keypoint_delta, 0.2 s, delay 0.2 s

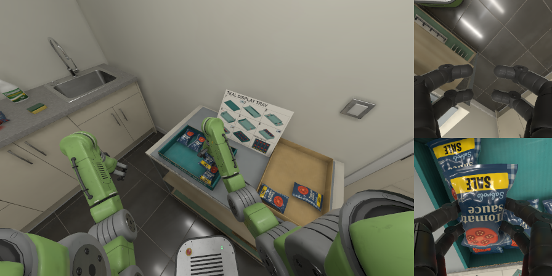R 26 659 407, 1 100 0, -71 1 70, 47, tips 19 -30 147, 18 33 147, -18 32 147, -18 -29 147. L -429 621 285, 0 100 0, -100 0 -10, 24, tips 19 20 131, 18 -20 131, -18 -20 131, -18 19 130. Base. Camera 755, 0 76 65, 100 0 0

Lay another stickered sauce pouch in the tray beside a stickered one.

R420518502493500518504499483t500504499i500496499m500495499r500504500 L499500500497501499505500500t500500500i500500500m500500500r500500501 B500500500
